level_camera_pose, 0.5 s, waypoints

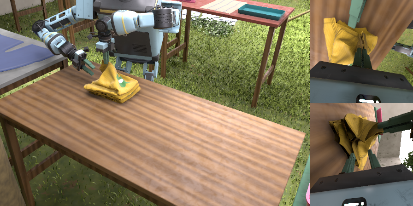R -328 789 1545, 77 35 -54, 26 -93 -24, 38. L -245 733 1546, 0 100 0, 43 0 91, 4. Base. Camera 881, 1 54 84, 100 -3 0
R418697636577535446526407476038 L439683637500600500543500591004 B500500500

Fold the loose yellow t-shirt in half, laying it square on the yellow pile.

R419697636578531445517406471038 L439681638499600500542501591000
